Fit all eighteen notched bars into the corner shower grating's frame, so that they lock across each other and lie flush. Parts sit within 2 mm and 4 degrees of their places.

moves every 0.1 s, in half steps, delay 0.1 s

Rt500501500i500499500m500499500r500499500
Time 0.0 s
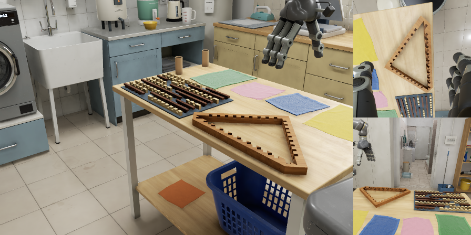C524 R585565509500600500411500455152t500408676i530590678m500590678r470590678e607489413

R500500500497500504500t500509500i500491500m500491500r500491500
R502500500494500511500t500512500i500488500m500488500r500488500
R504500503494500511500t500511499i500489499m500489499r500489499
R502500500t500508499i500490499m500490499r500490499
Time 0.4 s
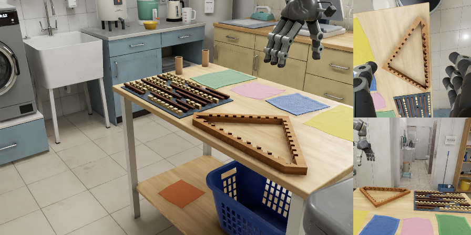C524 R585565509495600497411494455139t500417677i530580679m500580679r470580679e607489414

Rt500507500i500489500m500489500r500489500
Rt500507500i500488500m500488500r500488500
Rt500507500i500488500m500488500r500488500
Rt500507499i500488500m500488500r500488500
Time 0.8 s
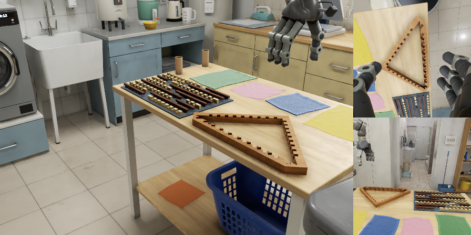C524 R585565509494600497411493455115t500426676i530565678m500565678r470565678e607489414

Rt500508499i500488500m500488500r500488500 B494500509
Rt500508499i500488500m500488500r500488500 B483500524
Rt500509500i500488500m500488500r500488500 B471499541
R499496494t500510500i500488500m500488500r500488500 B463498554
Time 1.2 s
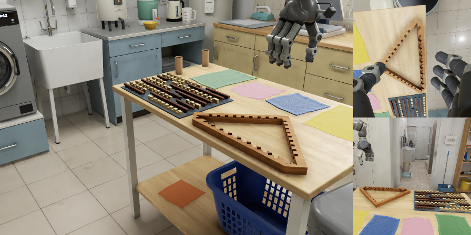C524 R580565501494600496414493449093t500435676i530551678m500551678r470551678e609489408

Rt500511500i500488500m500488500r500488500 B459498560
Rt500512500i500488500m500488500r500488500 B458498560
Rt500511500i500488500m500488500r500488500 B461498555
Rt500512500i500488500m500488500r500488500 B469499544
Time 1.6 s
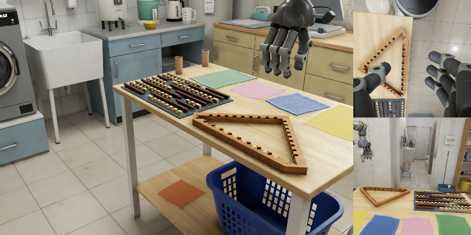C524 R569564476495600495425493434067t500447676i530537678m500537678r470537678e614489390

Rt500512500i500488500m500488500r500488500 B480499528
R499502506t500512500i500488500m500488500r500488500 B492500512
R501502506t500512500i500488500m500488500r500488500 B500500506
Rt500512500i500495500m500495500r500495500 B503500513
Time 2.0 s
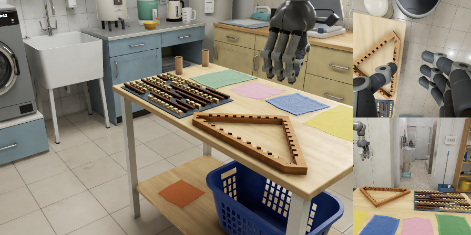C524 R566565469495600495429493430040t500460676i530523678m500523678r470523678e616489386

Rt500512500i500495500m500495500r500495500 B503500524
R499498496t500512500 B504500534
Rt500512500 B505500542
Rt500502499i500498499m500498499r500498499 B506500550
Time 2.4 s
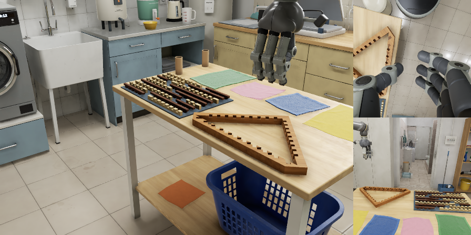C524 R554564463496600495436493423022t500473676i530518678m500518678r470518678e612489385

R498500500t500508497i500495498m500495498r500495498 B507500557
R498500498t500502500i500499500m500499500r500499500 B508500564
Rt500507499i500498500m500498500r500498500 B508500570
Rt500510497i500496499m500496499r500496499 B509500574
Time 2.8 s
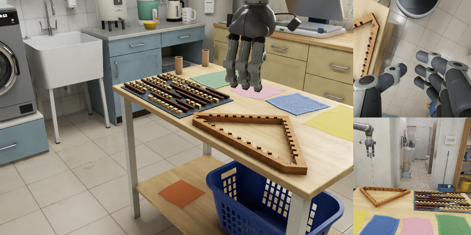C524 R533565448497600494452493412015t500478675i530516678m500516678r470516678e605489383

Rt500501501i500502501m500502501r500502501 B509500576
Rt500500501i500501500m500501500r500501500 B509500578
Rt500497502i500504501m500504501r500504501 B509500579
Rt500498501 B509500579
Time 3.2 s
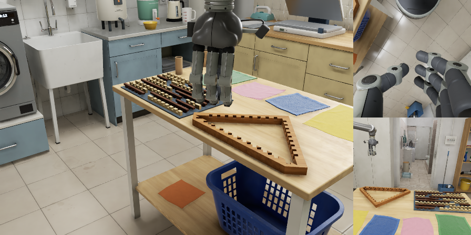C524 R512565424499600493474493404012t500481675i530516678m500516678r470516678e598489378

Rt500499501 B509500578
B509500575
B509500571
B508500565
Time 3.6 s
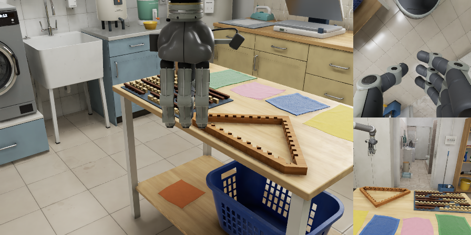C524 R498565397500600493497493400015t500480676i530518678m500518678r470518678e591489372

B507500559
B506500552
B505500544
B504500535
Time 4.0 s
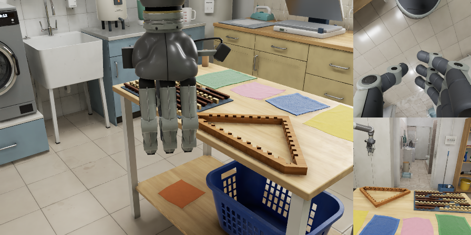C524 R491565376501600493514493401015t500480676i530518678m500518678r470518678e588489366

R500500502 B504500526
B503500516
R499500504
B502500499
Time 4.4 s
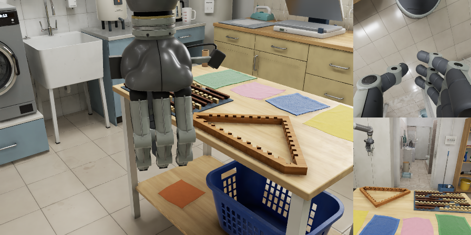C524 R490565369502600494519493402015t500480676i530518678m500518678r470518678e587489365

B505500495
B510500492
B515500489
B519499487
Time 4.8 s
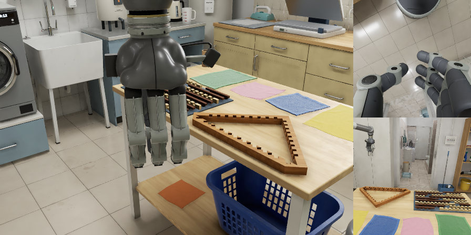C524 R486565372501600493517493402015t500480676i530518678m500518678r470518678e583489365

B523499484
B527499483
B532499480
B536499477
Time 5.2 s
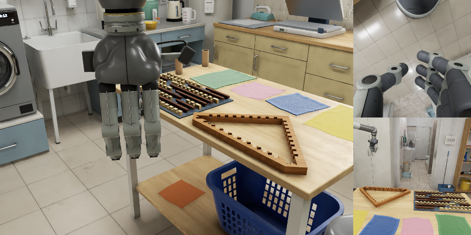C524 R477565377501600493511493401015t500480676i530518678m500518678r470518678e575489365

B539499474
B542499470
B546499467
R500500502 B550498464
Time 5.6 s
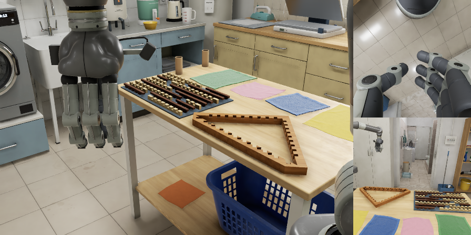C524 R458564388500600493501493400015t500480676i530518678m500518678r470518678e553489367

B553498461
B555498460
B558498458
B561497456
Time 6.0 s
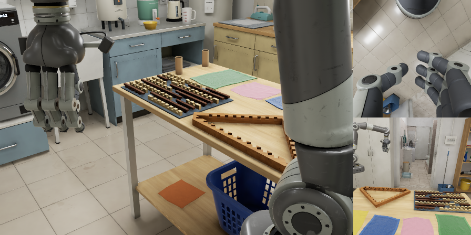C524 R438564406499600493489493401015t500480676i530518678m500518678r470518678e529489372

B563497454
B565497454
B568497452
B569497450
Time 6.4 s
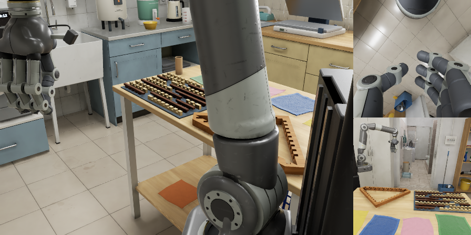C524 R417565428498600493474493404015t500480676i530518678m500518678r470518678e502489382

B570496449
B571496449
B572496450
B573496449
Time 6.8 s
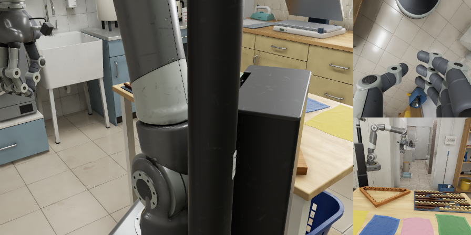C524 R398565457497600494458493409015t500480676i530518678m500518678r470518678e474489397

B573496449
B573496449
B573496449
B572496450
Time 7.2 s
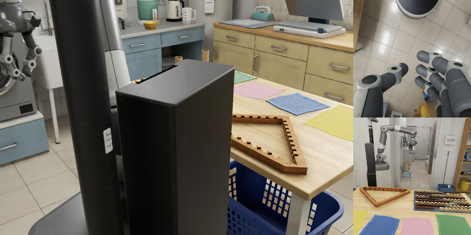C524 R385565485496600494446493416015t500480676i530518678m500518678r470518678e455489412

B571497450
B570497452
B569497451
B568497452
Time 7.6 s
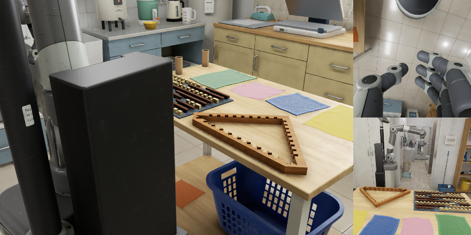C524 R375565522495600495431493428015t500480676i530518678m500518678r470518678e428489440

B567497454
B565497455
B562497456
B559498458
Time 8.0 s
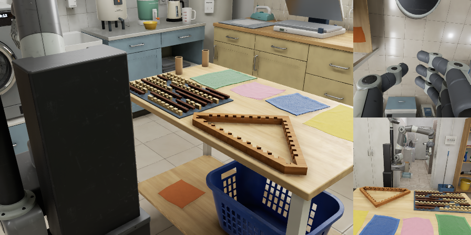C524 R372565553495600496421493439015t500480676i530518678m500518678r470518678e412489464

B556498461
B554498462
B552498464
B548498467
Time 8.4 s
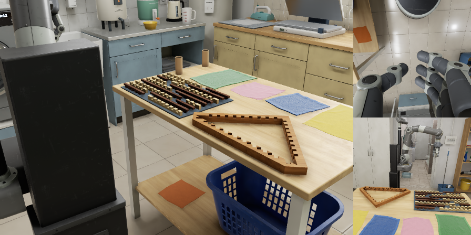C524 R373565579494600496414493449015t500480676i530518678m500518678r470518678e402489486

B544499470
B540499473
B537499474
R500500500 B534499477
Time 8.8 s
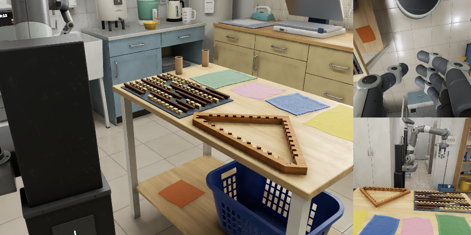C524 R376565599494600497410493457015t500480676i530518678m500518678r470518678e396489503

B530499480
B525500483
B521500487
B517500488
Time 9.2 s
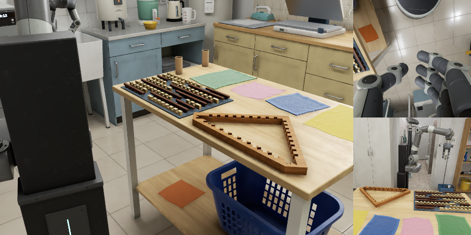C524 R378565611494600497408493462015t500480676i530518678m500518678r470518678e393489515

B512500490
B508500494
B504500496
B502500494
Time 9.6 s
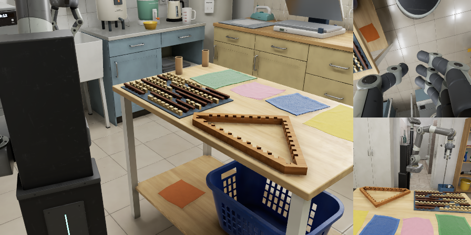C524 R379565615494600497407493464015t500480676i530518678m500518678r470518678e392489518

B503500488
R500500500 B505500480
B508500472
B511499464
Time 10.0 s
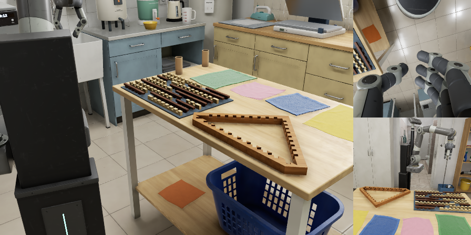C524 R385565618494600498405493469015t500480676i530518678m500518678r470518678e393489521

R502500500 B514499458
B516499452
R502500500 B518499446
B519499439
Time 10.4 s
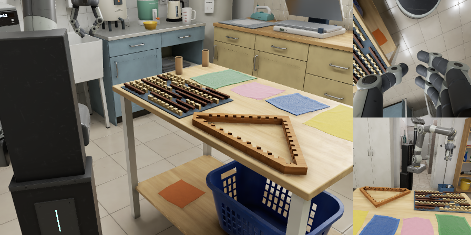C524 R404565625493600499401493484015t500480676i530518678m500518678r470518678e396489528

B521499434
B523498429
B524498426
R502500500 B525498424
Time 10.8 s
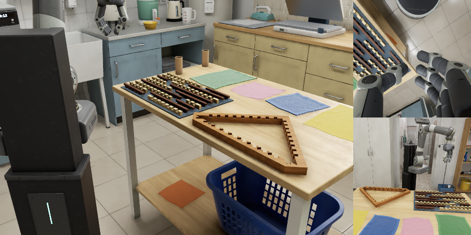C524 R431565630493600500400493506015t500480676i530518678m500518678r470518678e402489537

B525498423
B525498422
B525498422
B524498423
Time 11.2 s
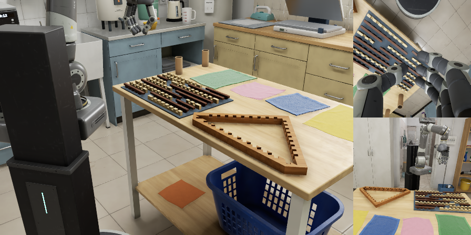C524 R462565628493600502405493530015t500480676i530518678m500518678r470518678e411489546

B524498425
B523498428
B521498432
B520498437
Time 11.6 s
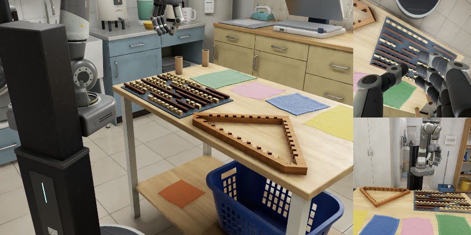C524 R490565620494600503414493551015t500480676i530518678m500518678r470518678e422489551

B518498443
B516498450
B513499456
R498500500 B511499464
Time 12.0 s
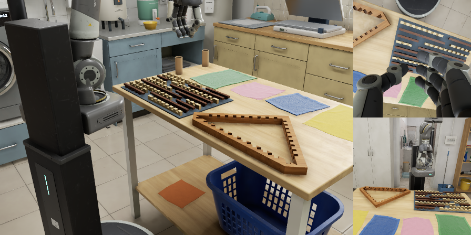C524 R508565611494600504423493564015t500480676i530518678m500518678r470518678e429489554

B509499470
R500500502 B506499479
B503499488
R498498502
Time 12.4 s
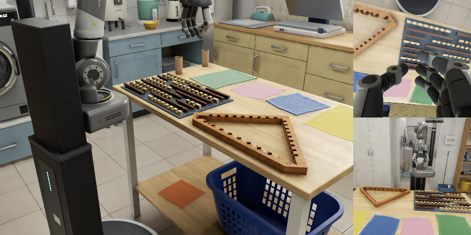C524 R514565607495600505428493569015t500480676i530518678m500518678r470518678e432489554

hold
hold
R486516514500508500500 B500500500
R469534532500520500500
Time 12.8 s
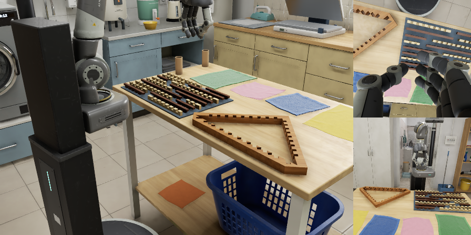C524 R513566608495600505430493571015t500480676i530518678m500518678r470518678e432489554

R450550549500534500500
R438562561500546500500
R436566563500554498500
R438566561500556498500
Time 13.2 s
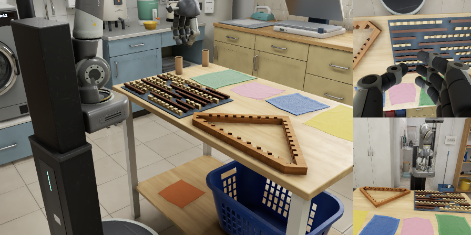C524 R502577619496600505452494587015t500480676i530518678m500518678r470518678e430489555

R440564560502558500500
R443562558502560500500
R443558558502558500500
R445558556502558500500
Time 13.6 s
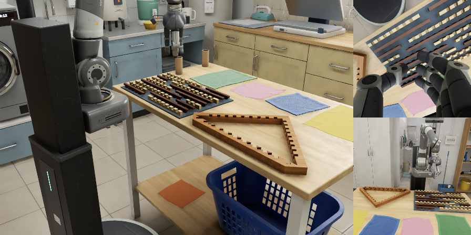C524 R488593634500600506500494600015t500480676i530518678m500518678r470518678e429489558

R445558554502558498500
R445558554502556498500
R445558558502554500500
R443560558500554500500
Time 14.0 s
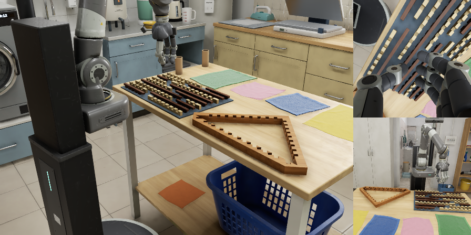C524 R476606646503600506543494590015t500480676i530518678m500518678r470518678e433491565

R440564562500554500500
R438566563502552498500
R443562558502544498500
R455546546502532500500
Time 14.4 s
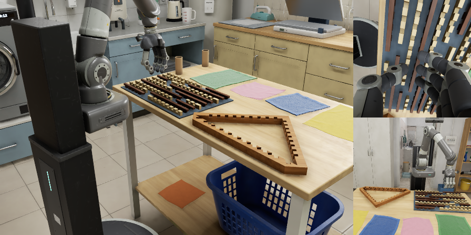C524 R464619658505600504571494570015t500480676i530518678m500518678r470518678e436494575

R473528528502518500500
R488512510
R498502502502502500500
R500498500502500500500
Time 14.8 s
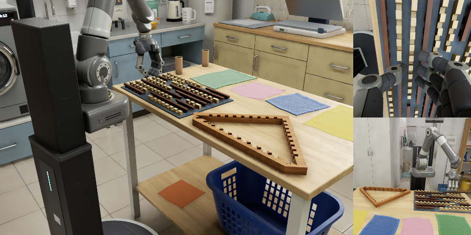C524 R459624663506600504579493561015t500480676i530518678m500518678r470518678e437497583

hold
R502510500
R506530499
R509544497
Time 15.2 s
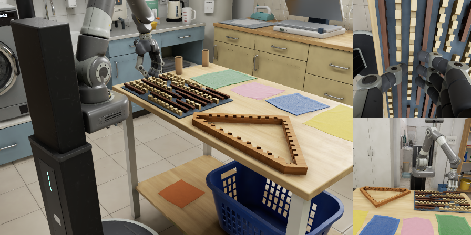C524 R459626664506600504579493561015t500480676i530518678m500518678r470518678e437497583

R509546497
R506536499
R502518498
hold
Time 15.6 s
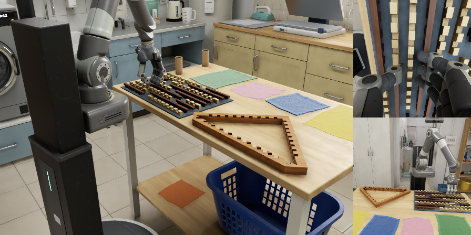C524 R460635663505600504579493561015t500480676i530518678m500518678r470518678e441500588

hold
hold
R500508502
R500516502
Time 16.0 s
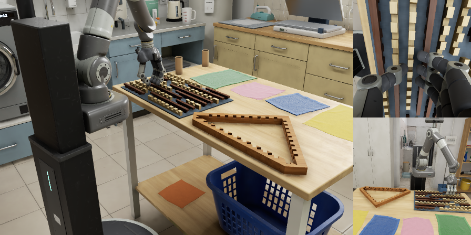C524 R460636663506600504579493561015t500480676i530518678m500518678r470518678e441500589

R500518502
R498514500502500500500
R498512498
R500510498
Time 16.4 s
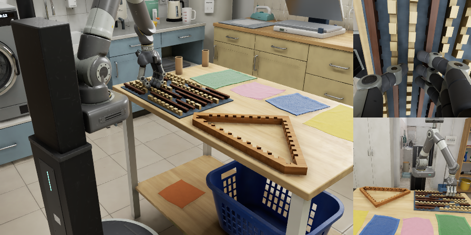C524 R460639663505600505579493561015t500480676i530518678m500518678r470518678e441501590

R500510500
R498510500t500504500i500496500m500496500r500496500
Rt500505500
Rt500505500i500495500m500495500r500496500
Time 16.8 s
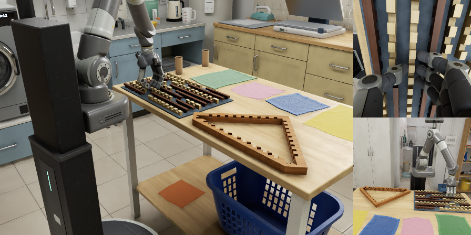C524 R460641663505600505579493561012t500481676i530517678m500517678r470516678e442502591

Rt500501500i500499500m500499500r500499500
Rt500506497i500498499m500498499r500498499
Rt500511495i500495498m500495498r500495498
Rt500515493i500493497m500493497r500493497
hold
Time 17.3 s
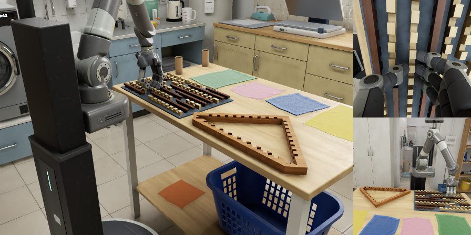C524 R460641663505600505579493561009t500483676i530515678m500515678r470515678e442502591

Ri500492497m500492497r500492497
Rt500513495
hold
R500496500
R500482500
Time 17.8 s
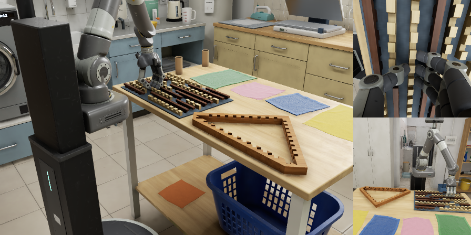C524 R460641663505600505579493561008t500484675i530515678m500515678r470515678e442502591

R502466498500502500500
R510454489500504500500
R520454477500508500500
R544464452500520500500
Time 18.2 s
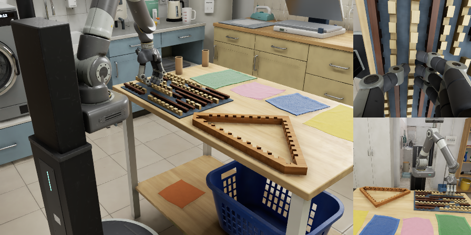C524 R461634662506600505580492560008t500484675i530515678m500515678r470515678e440499587

R565478429498534500500
R580490413498544500500
R587498406500550500500
R587500404500556500500
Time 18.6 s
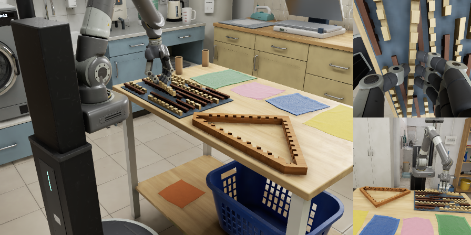C524 R476629645507600503594492535008t500484675i530515678m500515678r470515678e439494575

R587500404500562500500
R587500404498564500500
R589500404498566500500
R589500404498568500500
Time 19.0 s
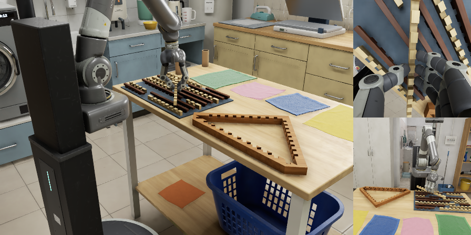C524 R494629626507600500600493493008t500484675i530515678m500515678r470515678e440494571

R589500404498570500500
R589500404498572498500
R588500402498570498500e536510491
R588500402498568500500
